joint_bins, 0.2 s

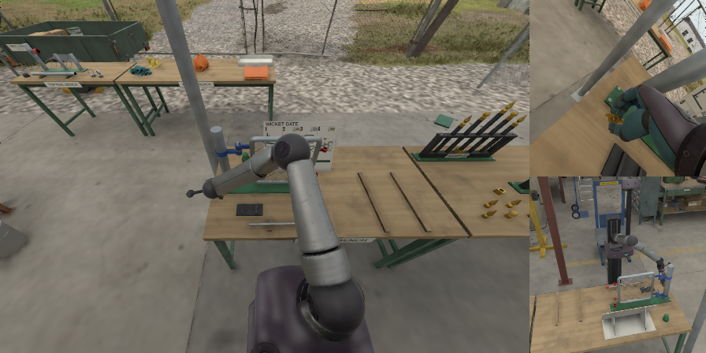R joints -15 65 45 89 75 -50 -80, 524 376 864, 2 -6 -100, 98 21 1, 15, tips 15 30 125, 24 60 125, 6 61 125, -10 41 58, -21 39 53. Torso joints 730. Base. Head 0 50. Camera 20 156 1611, 64 0 -77, 0 -100 0

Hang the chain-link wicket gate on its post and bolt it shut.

139 107 139 139 145 123 118 0 128 130 127 127 127 128 128 127 128 128 128 128 128 128 128 128 128 128 128 128 128
